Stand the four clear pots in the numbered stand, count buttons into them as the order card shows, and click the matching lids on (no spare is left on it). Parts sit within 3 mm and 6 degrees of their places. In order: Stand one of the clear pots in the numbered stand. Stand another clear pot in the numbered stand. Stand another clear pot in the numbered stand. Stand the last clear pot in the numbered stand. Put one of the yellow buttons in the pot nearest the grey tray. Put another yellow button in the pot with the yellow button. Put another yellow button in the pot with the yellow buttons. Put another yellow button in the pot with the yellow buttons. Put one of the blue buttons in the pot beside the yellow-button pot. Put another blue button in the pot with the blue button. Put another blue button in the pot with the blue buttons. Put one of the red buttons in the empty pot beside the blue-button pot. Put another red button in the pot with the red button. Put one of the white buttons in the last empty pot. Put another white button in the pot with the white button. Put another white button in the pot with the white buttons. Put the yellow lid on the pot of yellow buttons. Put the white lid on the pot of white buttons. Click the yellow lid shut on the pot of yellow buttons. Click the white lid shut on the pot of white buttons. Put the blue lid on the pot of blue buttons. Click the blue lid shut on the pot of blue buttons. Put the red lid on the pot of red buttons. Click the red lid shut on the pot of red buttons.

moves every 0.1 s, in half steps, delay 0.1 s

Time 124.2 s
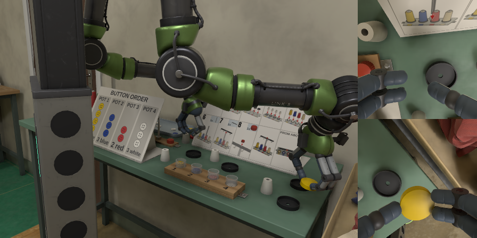C516 R580586409502600496531496405033t500474629i512524631m488524630e499519403 L508593522497600502566504425023t500521630i512480631m488480631e425517492

L423506666
L422510665
L419514665502498501500
L419516665
L417516664
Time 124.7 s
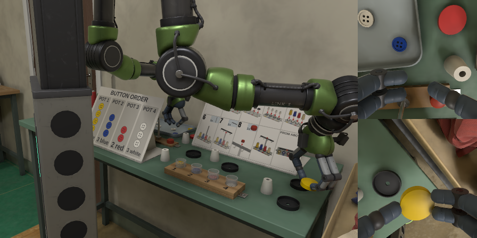C516 R580586409502600496531496405033t500474629i512524631m488524630e499519403 L492595555498600503567503426023t500521630i512480631m488480631e437519495

L419516658
L423516648502498501500
L433520625
L445524599
L463518563
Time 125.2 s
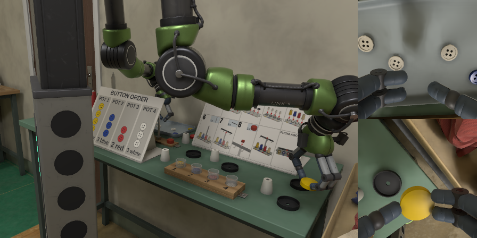C516 R580586409502600496531496405033t500474629i512524631m488524630e499519403 L478599583498600503568503427023t500521630i512480631m488480631e445518515

hold
hold
hold
hold
hold
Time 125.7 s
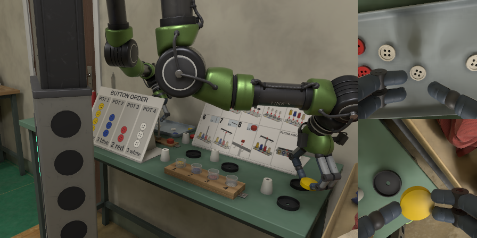C516 R580586409502600496531496405033t500474629i512524631m488524630e499519403 L476600587497600503568504427023t500521630i512480631m488480631e445517519

hold
L501514498
L501528498
L500536497
L500536497
L498528499
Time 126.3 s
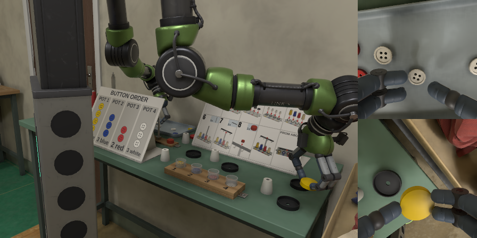C516 R580586409502600496531496405033t500474629i512524631m488524630e499519403 L476605587497600503568504427023t500521630i512480631m488480631e446517521

L498520499t500496500i500505500m500505500
L498512499500500500500t500495500
L498508499t500495500i500505500m500506500
Lt500495500i500505499m500506499
Lt500499500i500501499m500501499
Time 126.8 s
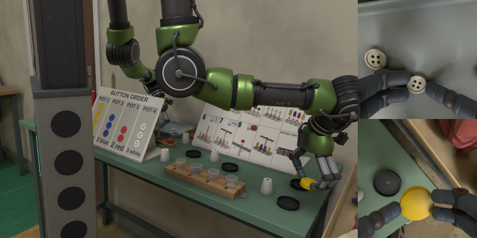C516 R580586409502600496531496405033t500474629i512524631m488524630e499519403 L476608587497600503568504427016t500517629i512484631m488484631e446516522

Lt500497498i500502498m500502498
Lt500496497i500504497m500504497
L497500500t500495498
L497494500
L498486499t500498500i500502499m500502499
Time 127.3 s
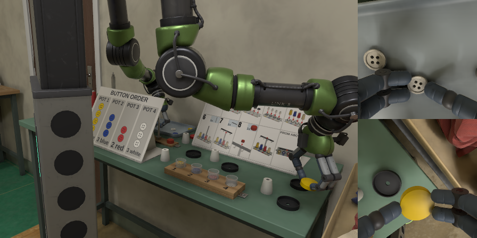C516 R580586409502600496531496405033t500474629i512524631m488524630e499519403 L476608587497600503568504427014t500516628i512485630m488485631e446517522

L499480494t500498500i500502499m500502499
L508466481
L518454461t500496498i500503499m500503499
L536446429t500495497i500504499
L551446400m500504498
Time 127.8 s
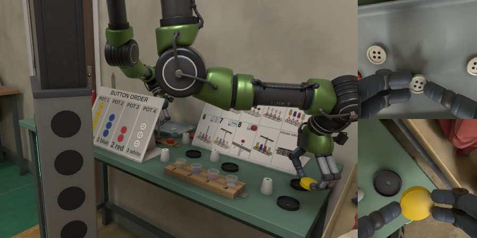C516 R580586409502600496531495405033t500474629i512524631m488524630e499519403 L478602584497600503568504427013t500516629i512485630m488486630e445518515

L561458373499500502500
L568472358m500504498
L572482350
L571488347500500500500
Rt500504500i500495497 L567490347
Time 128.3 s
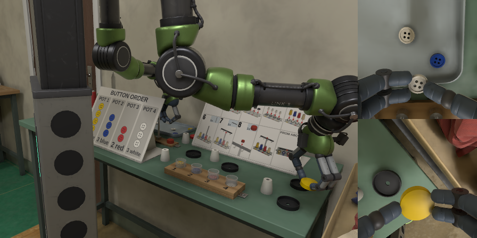C516 R580586409502600496531496405033t500474629i512524631m488524630e499519403 L492595558496600503568505427013t500515629i512485630m488486630e437519496

L565492345
L562492343
L561494342
L559496340
L558498342
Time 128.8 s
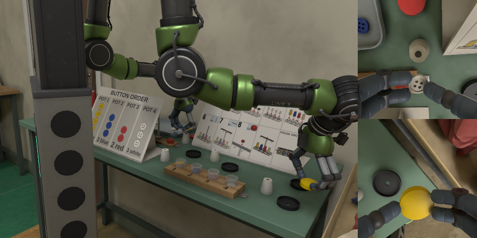C516 R580586409502600496531496405034t500473630i512523630m488523630e499519403 L505594526495600504568507427013t500515628i512485630m488486630e424517492

L559498340498502496500
L561498342
L561500342
L563502341
L563502341
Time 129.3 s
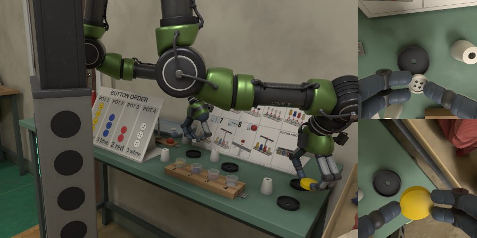C516 R580586409502600496531496405034t500473630i512523630m488523630e499519403 L518593494496600505567506426013t500515628i512485630m488486630e425518501

L562504340
L562504340
L562506340
L558508348
L554512357
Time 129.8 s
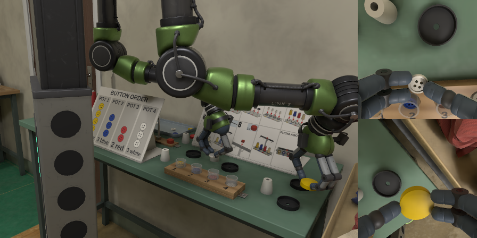C516 R580586409502600496531496405034t500473630i512523630m488523630e499519403 L531595463496600504567506426013t500515628i512485631m488486630e443519500

L545514378
L535512403497498498500
L522508439
hold
hold
